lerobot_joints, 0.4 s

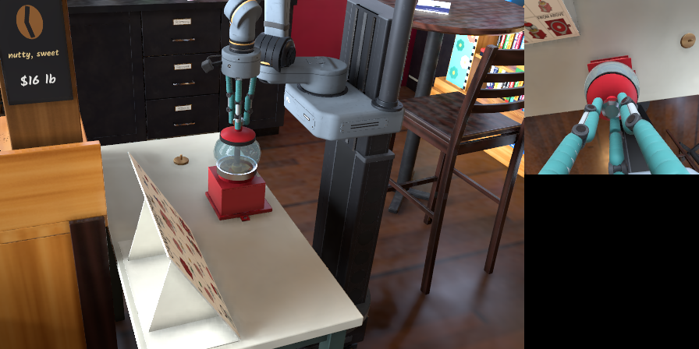R joints 13 -55 -7 139 -15 56 173, 360 97 270, 0 0 -100, 56 -83 0, 30. Torso joints 789. Camera 845 1410 920, -34 -79 -50, -93 36 6
{"j1.pos": 12.7, "j2.pos": -54.5, "j3.pos": -6.9, "j4.pos": 139.0, "j5.pos": -14.7, "j6.pos": 55.9, "j7.pos": 172.6, "grip.pos": 23, "t1.pos": 789.0}

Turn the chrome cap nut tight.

{"j1.pos": -3.2, "j2.pos": -27.9, "j3.pos": -13.2, "j4.pos": 144.3, "j5.pos": -14.8, "j6.pos": 57.0, "j7.pos": 172.6, "grip.pos": 16, "t1.pos": 789.5}
